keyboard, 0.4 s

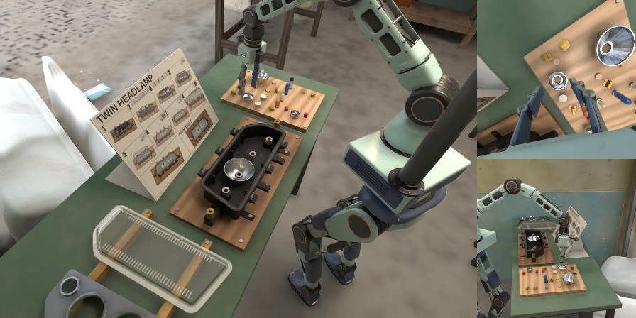R 84 695 1030, 0 100 -1, 68 1 74, 66. Base. Camera 765, 5 74 67, 100 -6 0

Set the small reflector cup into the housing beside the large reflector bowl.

> d1 f14 w5
